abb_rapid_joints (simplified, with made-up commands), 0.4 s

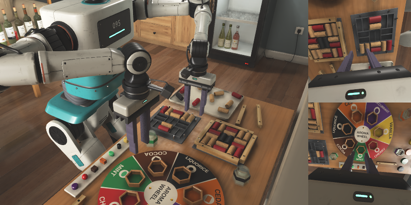R joints 120 64 -116 116 -78 86 -122, 400 -300 167, 0 0 -100, -17 -99 0, 40. L joints 95 23 -106 98 -87 76 -20, 442 68 66, 0 0 -100, -100 7 0, 52. Torso joints 292. Base. Camera 688 -773 668, -38 75 -55, 89 45 -1
T_ROB_R: MoveAbsJ [119.6,63.8,-115.7,115.7,-78.2,85.8,-121.6], v10, fine, tool0;
T_ROB_R: g_MoveTo 39.5;
T_ROB_L: MoveAbsJ [95.2,22.6,-105.8,97.8,-87.1,75.6,-19.7], v10, fine, tool0;
T_ROB_L: g_MoveTo 51.9;
Set_torso [292.2];
Set_base [0.0,0.0,0.0];

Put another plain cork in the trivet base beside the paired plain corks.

T_ROB_L: MoveAbsJ [93.7,31.0,-105.7,86.0,-85.8,76.4,-39.2], v300, fine, tool0;
Set_base [0.0,-0.1,0.0];
